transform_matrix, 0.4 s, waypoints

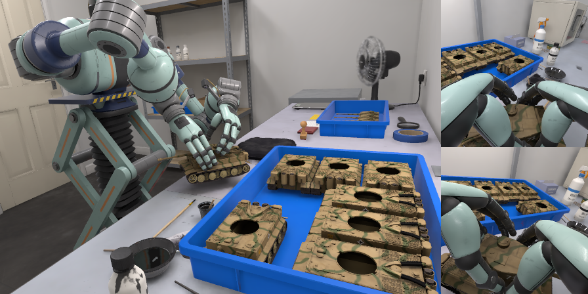R 417 -35 92, 25 28 -93, 74 -67 0, 88, tips 14 -4 125, 21 99 126, 4 99 125, -12 101 122. L 433 -18 119, -34 -51 -79, -85 53 2, 76, tips 15 -2 124, 23 -92 126, 6 -93 126, -10 -40 66. Camera 847 -736 366, -46 84 -29, 89 45 -8
right matrix: 0.626 0.739 0.248 0.417 0.686 -0.674 0.275 -0.035 0.371 -0.002 -0.929 0.092; gripper: 0.088; thumb: 0.014 -0.004 0.125; index: 0.021 0.099 0.126; middle: 0.004 0.099 0.125; ring: -0.012 0.101 0.122
left matrix: -0.408 -0.848 -0.338 0.433 -0.677 0.529 -0.512 -0.018 0.613 0.020 -0.790 0.119; gripper: 0.076; thumb: 0.015 -0.002 0.124; index: 0.023 -0.092 0.126; middle: 0.006 -0.093 0.126; ring: -0.010 -0.040 0.066

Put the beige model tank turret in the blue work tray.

right matrix: 0.626 0.739 0.250 0.417 0.686 -0.674 0.276 -0.035 0.372 -0.002 -0.928 0.093; gripper: 0.073; thumb: 0.017 0.039 0.124; index: 0.020 0.072 0.128; middle: 0.004 0.084 0.125; ring: -0.012 0.097 0.123
left matrix: -0.408 -0.849 -0.336 0.432 -0.678 0.528 -0.512 -0.020 0.612 0.019 -0.791 0.116; gripper: 0.072; thumb: 0.015 -0.006 0.125; index: 0.023 -0.090 0.126; middle: 0.006 -0.090 0.126; ring: -0.011 -0.040 0.066
